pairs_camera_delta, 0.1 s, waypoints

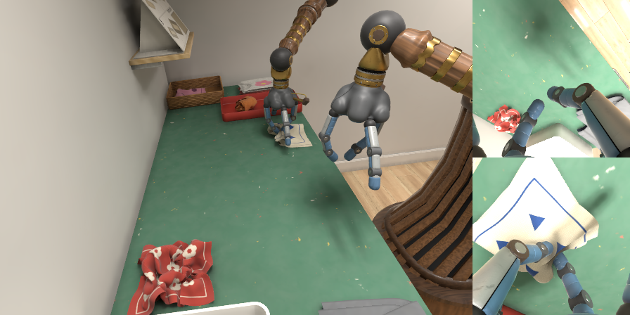R 181 -116 1287, 6 85 52, -99 10 -4, 1, tips 0 -9 178, 140 0 161, 1 12 180, -140 0 160. L 269 -6 769, -7 85 52, 99 2 11, 15, tips 0 5 176, 139 0 161, 0 -29 179, -140 0 160. Base. Camera 644, -10 -84 -52

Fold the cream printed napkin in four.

R: position x=-2 y=-20 z=-13 rotation rx=-0.3 ry=-0.7 rz=+1.0 grip=-1 thumb thumb_x=+0 thumb_y=+6 thumb_z=-3 index index_x=-1 index_y=+0 index_z=+0 middle middle_x=-1 middle_y=-11 middle_z=-6 ring ring_x=+0 ring_y=+0 ring_z=+0 | L: position x=+0 y=+0 z=+0 grip=-1 thumb thumb_x=+0 thumb_y=+0 thumb_z=+0 index index_x=+1 index_y=+0 index_z=-1 middle middle_x=+0 middle_y=+0 middle_z=+0 ring ring_x=+1 ring_y=+0 ring_z=+0 | base forward=-1 left=-1 turn_left=+0.0
